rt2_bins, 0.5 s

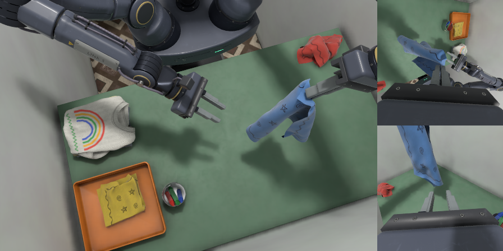R 460 -59 261, 56 68 -47, 77 -64 0, 30. L 525 109 448, -10 -54 -84, -15 -82 55, 2. Base. Camera 653 -196 984, -24 7 -97, 29 96 0

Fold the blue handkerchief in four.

0 128 128 128 128 128 128 185 121 130 120 163 120 102 248 128 128 128
